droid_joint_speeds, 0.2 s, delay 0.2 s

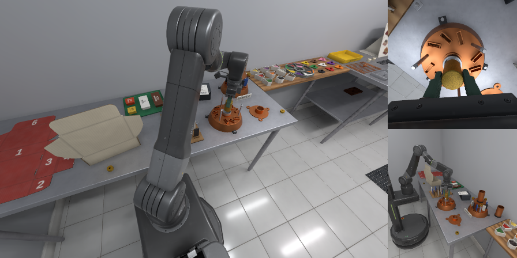R joints 50 42 68 0 69 -95, 376 -481 133, 0 0 -100, 71 -71 0, 39. Torso joints 418. Base. Head -26 49. Camera -99 -36 636, 58 -28 -76, -43 -90 0

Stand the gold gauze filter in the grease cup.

[0.00, 0.05, 0.03, 0.00, -0.08, 0.00, 0.66, 0.000, 0.000, 0.000, 0.00, 0.00, 0.00]
